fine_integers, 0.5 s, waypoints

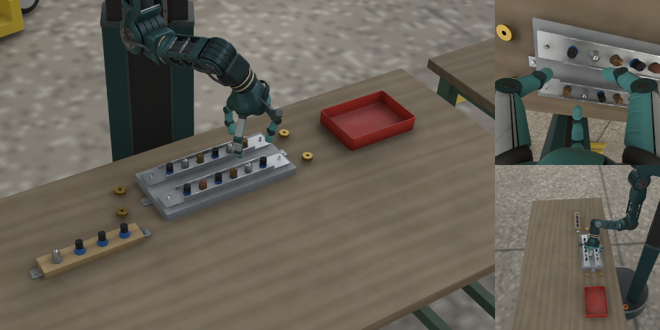R 265 228 78, 0 1 -100, 12 -99 -1, 85, tips 0 -51 152, 44 25 152, -44 25 152. Base. Camera 1784 60 1229, -77 9 -63, 8 100 4
26508,22823,7843,-31291,-1937,38,8509,0,-5086,15216,4408,2545,15218,-4398,2539,15220,0,0,0

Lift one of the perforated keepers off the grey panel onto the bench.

27482,14163,7313,-31391,858,51,8559,0,-5106,15216,4443,2557,15220,-4435,2552,15222,-2,-2,1
